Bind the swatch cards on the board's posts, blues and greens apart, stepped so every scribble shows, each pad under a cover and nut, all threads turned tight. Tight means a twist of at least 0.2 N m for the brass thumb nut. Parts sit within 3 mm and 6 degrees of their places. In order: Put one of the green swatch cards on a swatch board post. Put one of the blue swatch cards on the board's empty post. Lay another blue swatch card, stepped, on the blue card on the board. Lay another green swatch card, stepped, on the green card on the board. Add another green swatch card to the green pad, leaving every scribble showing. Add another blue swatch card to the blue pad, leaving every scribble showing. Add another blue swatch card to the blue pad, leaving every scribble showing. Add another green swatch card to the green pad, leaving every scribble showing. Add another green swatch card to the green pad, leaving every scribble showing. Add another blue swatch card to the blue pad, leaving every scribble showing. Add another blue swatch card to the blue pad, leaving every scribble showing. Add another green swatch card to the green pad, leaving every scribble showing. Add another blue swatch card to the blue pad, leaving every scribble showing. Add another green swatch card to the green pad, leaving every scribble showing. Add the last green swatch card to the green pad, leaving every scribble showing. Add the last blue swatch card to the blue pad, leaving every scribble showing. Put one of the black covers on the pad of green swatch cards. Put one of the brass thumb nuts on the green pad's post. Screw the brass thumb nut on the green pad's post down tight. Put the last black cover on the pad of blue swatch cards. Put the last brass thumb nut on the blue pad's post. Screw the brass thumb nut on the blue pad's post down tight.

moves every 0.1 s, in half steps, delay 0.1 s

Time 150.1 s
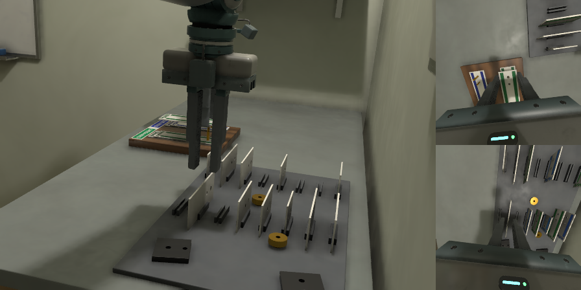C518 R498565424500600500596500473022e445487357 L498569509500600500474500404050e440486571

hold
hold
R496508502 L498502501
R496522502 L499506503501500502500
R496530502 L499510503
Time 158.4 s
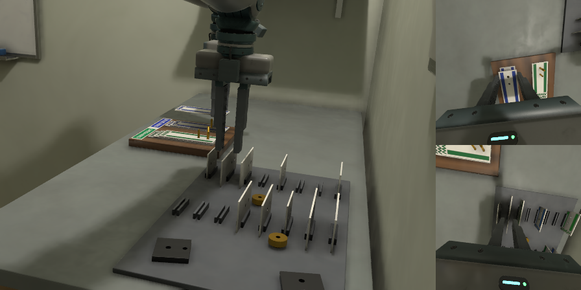C518 R508569461500600500596500473022e469483387 L504570534500600500474500403050e437487584

R496528502 L498514501
R496524502 L496518502
R496516502 L496522502
L496526502
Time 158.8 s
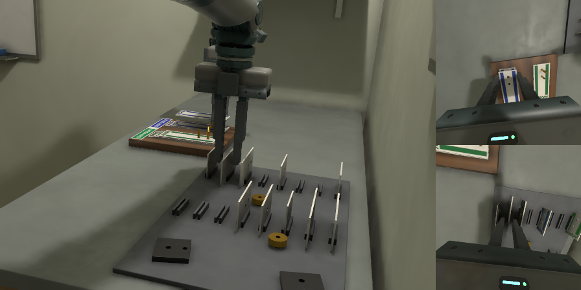C518 R508575461500600500596500473022e469485387 L505573534500600500475500403050e437489584

L496528502
L496526502
hold
R498496501498500501478 L498506501499500498513
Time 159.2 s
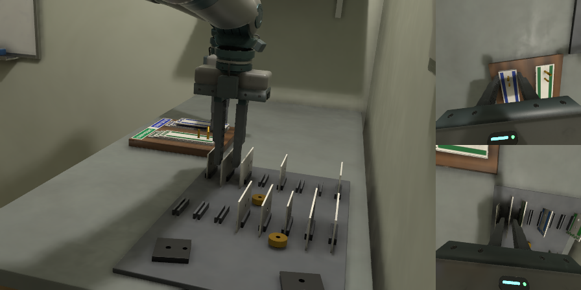C518 R508575461500600500596500473022e469486387 L505578534500600500475500403050e437492583

hold
L496498502
R496498502
R496494502 L496492502
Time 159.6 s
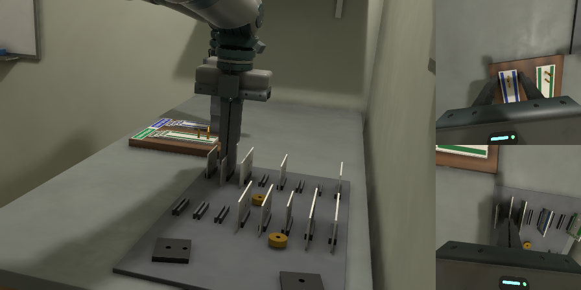C518 R508575461500600500596500473001e469486388 L505579534500600500475500403063e437493584

R496476502 L496474500
R496450502502502499500 L497450497
R493420503505504502500 L496422482494496496500
R489404505511510506500e488466483 L496406460488490492500
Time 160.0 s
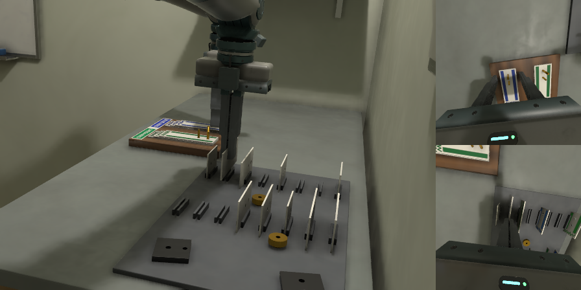C518 R508570461500600500596500472001e469484387 L505573534500600500475500403063e437491584

R483412512524520514500e481476471 L494402424476480486500
R478434519535528519500 L493404391466472482500e491462515
R475456522542534525500 L493406372460468478500
R475466522546536525500 L494406365457468477500
